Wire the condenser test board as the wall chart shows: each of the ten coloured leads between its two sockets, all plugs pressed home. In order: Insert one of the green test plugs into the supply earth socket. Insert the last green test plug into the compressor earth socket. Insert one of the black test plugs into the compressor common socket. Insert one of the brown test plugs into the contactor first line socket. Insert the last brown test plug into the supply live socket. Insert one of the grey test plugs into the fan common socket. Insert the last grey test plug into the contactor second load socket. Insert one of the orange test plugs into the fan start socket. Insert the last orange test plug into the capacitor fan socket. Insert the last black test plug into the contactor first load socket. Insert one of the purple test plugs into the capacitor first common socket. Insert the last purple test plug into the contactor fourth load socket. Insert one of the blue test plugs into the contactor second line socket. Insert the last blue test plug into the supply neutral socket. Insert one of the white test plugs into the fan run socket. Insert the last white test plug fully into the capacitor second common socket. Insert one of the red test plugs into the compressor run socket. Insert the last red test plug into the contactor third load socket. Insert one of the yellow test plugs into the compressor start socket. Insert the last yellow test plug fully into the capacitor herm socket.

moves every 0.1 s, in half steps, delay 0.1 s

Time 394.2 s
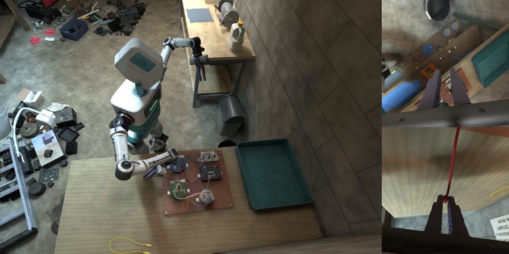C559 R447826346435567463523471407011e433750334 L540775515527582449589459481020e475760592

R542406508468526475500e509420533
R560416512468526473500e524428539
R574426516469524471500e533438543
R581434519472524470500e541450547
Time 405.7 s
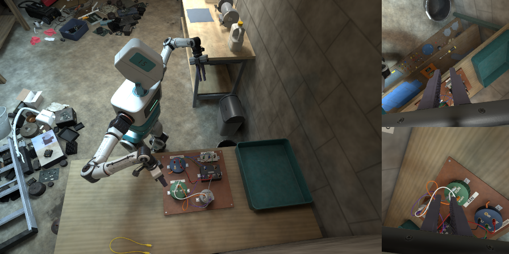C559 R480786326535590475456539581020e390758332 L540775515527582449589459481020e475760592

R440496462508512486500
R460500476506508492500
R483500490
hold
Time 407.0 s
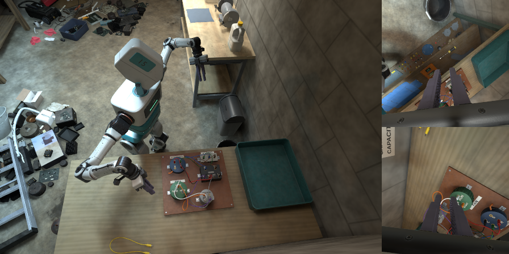C559 R467784316543588477468538587020e379770335 L540775515527582449589459481020e475760592

R512484488
R513482486497498497500
R517482486497498497500
R520480485495498496500
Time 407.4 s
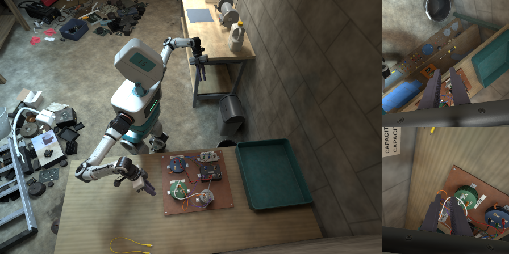C559 R470781314545586476468540586020e380768335 L540775515527582449589459481020e475760592

R522480486495496496500
R526478485498496495500
R531478485499496493500
R533480486499494493500
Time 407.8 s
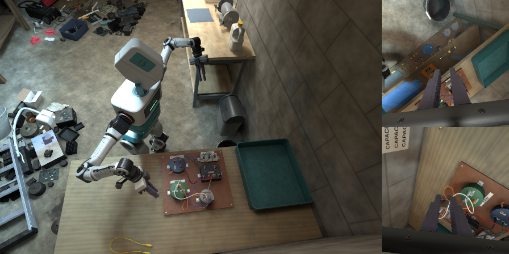C559 R475776310548584476468543584020e383765333 L540775515527582449589459481020e475760592

R536480488499494493500e517488492
R540482489500494491500e518492493
R542486490500494489500
R542488488502494490500e518496493
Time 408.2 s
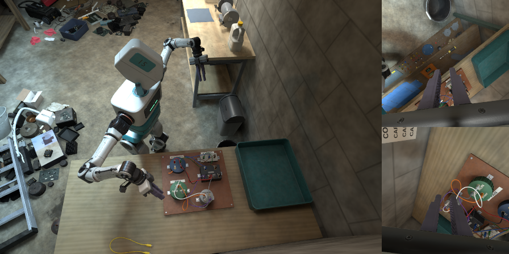C559 R484771307555581478466545583020e388761332 L540775515527582449589459481020e476761592

R544492489505494489500e524502491
R545498487505492489500e524510491
R543502486506494487500
R541508486508496486500
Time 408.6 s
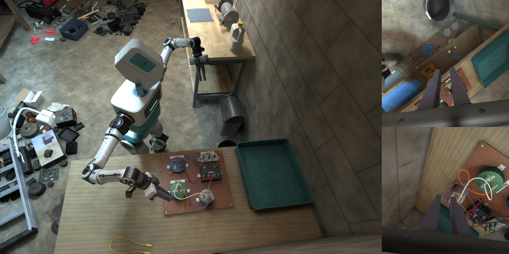C559 R494770305562577484465545582020e393762331 L540775515527582449589459481020e476760592

R539512482510496487500
R534518478513498486500
R527526473513500486500
R520532470515502487500
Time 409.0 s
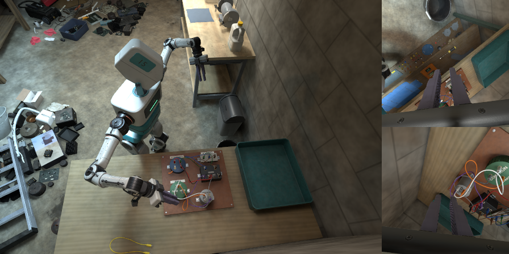C559 R502773301569572491467541585020e395763330 L540775515527582449589459481020e476760592

R515538465515506487500
R509546460516508488500
R497552457516508488500
R488556453516510488500
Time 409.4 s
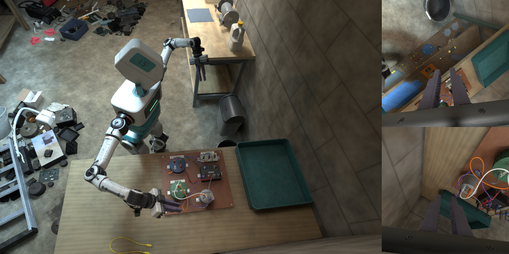C559 R505781294575566497474533591020e394765330 L540775515527582449589459481020e476760592

R481562450516514488500
R473568448516516489500
R464570449516516494500
R455572449516518494500e479506508
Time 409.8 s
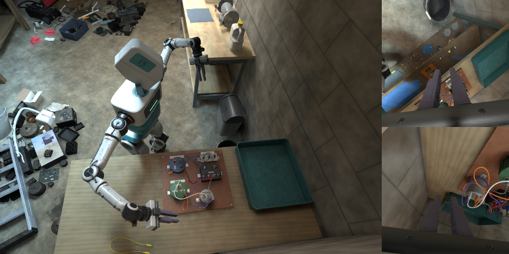C559 R501795283580559498486523596020e390767331 L540775515527582449589459481020e476760592

R448574450513520495500e477502507
R439574451512520497500
R435572454512520497500
R431570458510520498500
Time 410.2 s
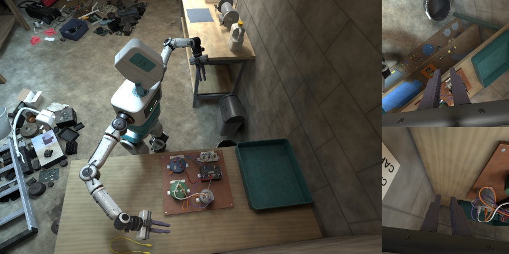C559 R490812271582557493500512599020e385768333 L540775515527582449589459481020e475760592

R429566462509518500500
R428560466507518499500
R430556471506518501500
R433550474505516502500
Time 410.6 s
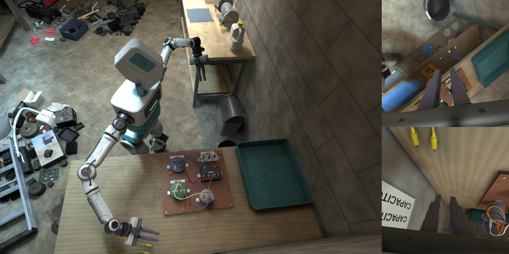C559 R474826262581556485515505599020e381768334 L540775515527582449589459481020e475760592

R439544479505514502500
R446536483504512500500
R450532484504512502500
R452532490504510502500e483516508
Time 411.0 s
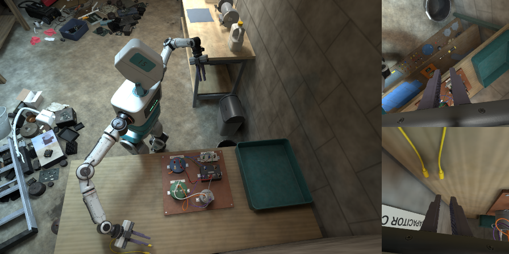C559 R461835258579557478525502597020e378769336 L540775515527582449589459481020e475760592

R466522493502506501500e488512508
R480512496502504501500e494506504
R492508499e497502501
R498502499
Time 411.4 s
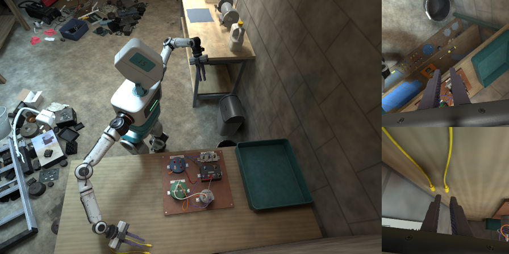C559 R453841256577558475531500595020e375772337 L540775515527582449589459481020e475760592

hold
hold
hold
R515506496501502507506
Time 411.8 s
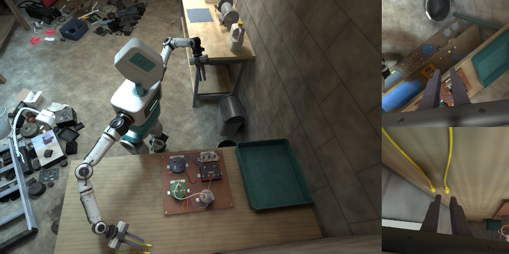C559 R453841256577559475531500595020e375772337 L540775515527582449589459481020e475760592

R527514493503506512500
R535522489505508518500
R534530487508508521500
R526532490505506518500
